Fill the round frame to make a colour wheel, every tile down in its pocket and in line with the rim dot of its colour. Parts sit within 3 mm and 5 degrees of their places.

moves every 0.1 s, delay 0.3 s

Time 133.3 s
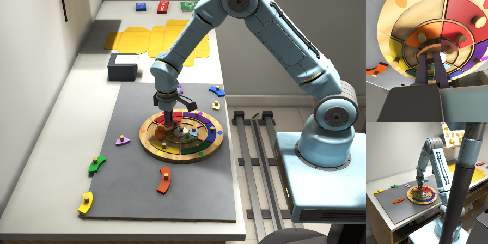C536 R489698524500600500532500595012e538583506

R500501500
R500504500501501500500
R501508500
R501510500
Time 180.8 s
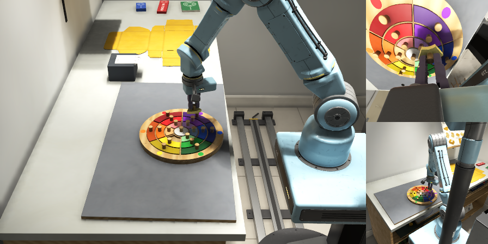C536 R506690532501600500599499511012e545576497

R485519482500522500500
R495520494500509500500
R499513500
hold
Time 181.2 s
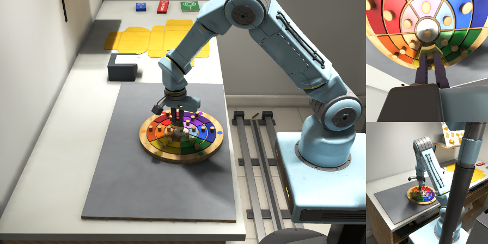C536 R494694517501600500587499451012e536583482

R501500500
hold
R500501500
R499504501
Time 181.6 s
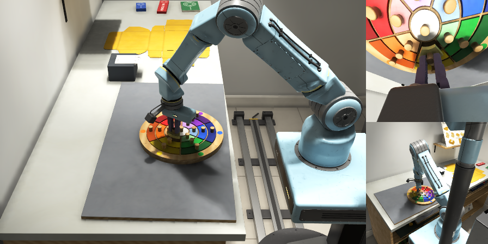C536 R494698517501600500585499448012e534585482

R499508501500500499500
R500510500
R500509500
R501507500
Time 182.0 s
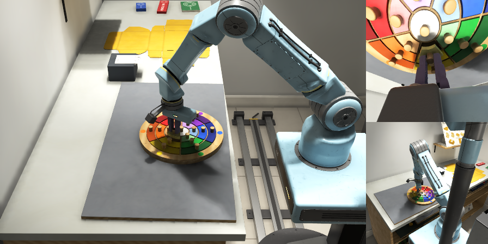C536 R494700517501600500585499448012e533586483

R500505500
R500505501
hold
R500500500
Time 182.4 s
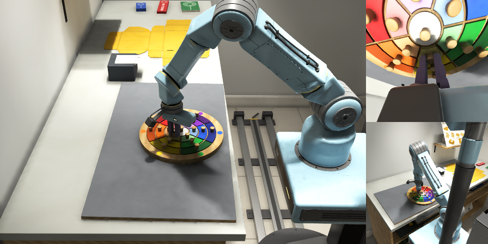C536 R494703517502600500585498448012e532588483

hold
R500500500500500500510
R500500500500500500509
hold
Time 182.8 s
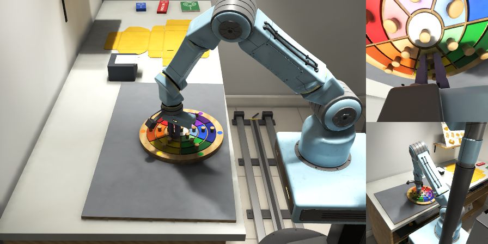C536 R494704517502600500585498448012e531588483

hold
hold
R499500501
R498498502
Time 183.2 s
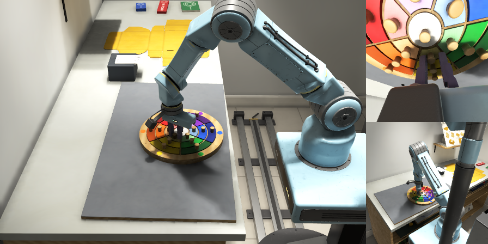C536 R494704517502600500585498448021e531588483

R498487501
R498475499500500500540
R494466493500500500540
R489462488500500501540
R485459484500500501536
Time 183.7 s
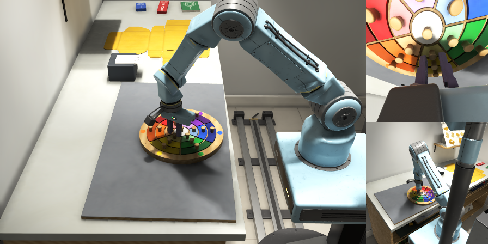C536 R493698517502600500585498448025e534586482

R485458484500500501500
R488467487
R492477491
R496489496
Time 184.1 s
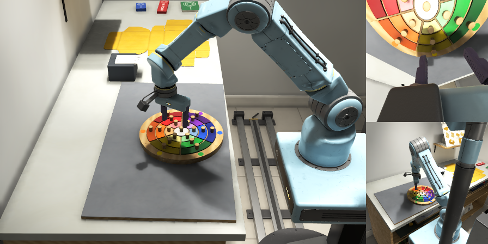C536 R487681511501600500585499448072e542579477

R498497499500500501500
hold
hold
hold
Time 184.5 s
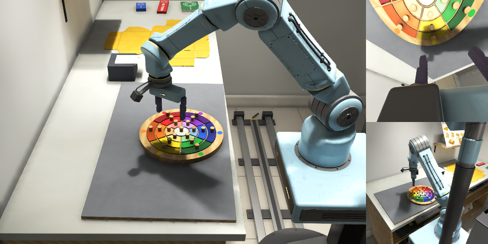C536 R485674509500600500585500448072e544577475

hold
hold
hold
hold
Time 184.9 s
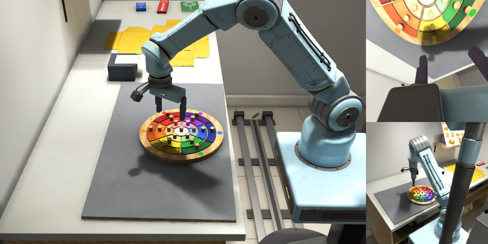C536 R485674509500600500585500448072e544577475

hold
hold
hold
hold
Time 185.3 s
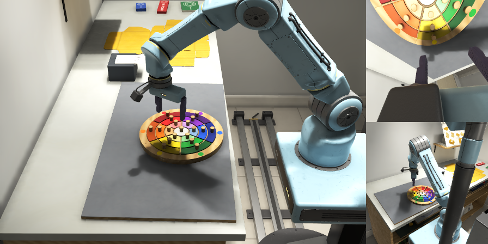C536 R485674509500600500585500448072e544577475

done
